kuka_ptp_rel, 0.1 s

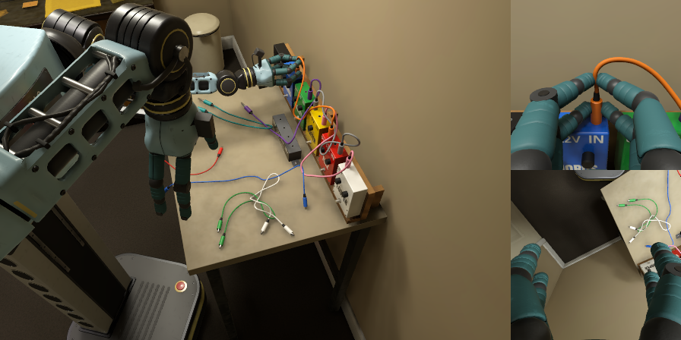R joints 123 21 -93 92 121 -98 -18, 408 -34 446, 0 0 -100, 0 100 0, 112, tips 19 -66 131, 19 66 131, -19 66 131, -19 -66 131. L joints -19 29 25 85 56 12 68, 475 622 173, 88 48 3, 48 -88 -1, 0, tips 18 7 132, 19 -8 132, -19 -11 131, -19 12 131. Torso joints 757. Base. Camera 604 -349 888, -17 60 -78, 97 23 -4

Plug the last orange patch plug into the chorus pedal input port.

L: PTP_REL {A1 -0.22, A2 -0.28, A3 0.43, A4 0.54, A5 0.04, A6 -0.39, A7 -0.26}
L: GRIP(0.1)
